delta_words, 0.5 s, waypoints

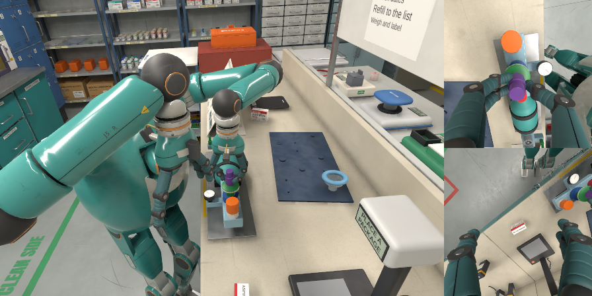R -91 369 408, 0 100 0, 51 0 86, 126, tips 0 -75 146, 12 74 147, -12 74 147. L -2 518 646, 0 100 0, -99 0 13, 18, tips 0 18 144, 12 -17 146, -12 -18 146. Base. Camera 694, -2 54 84, 100 5 0

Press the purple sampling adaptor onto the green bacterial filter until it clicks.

R right 0 L down 16 away 1 tipaway 0 close 16t500467482i500526488m500527488
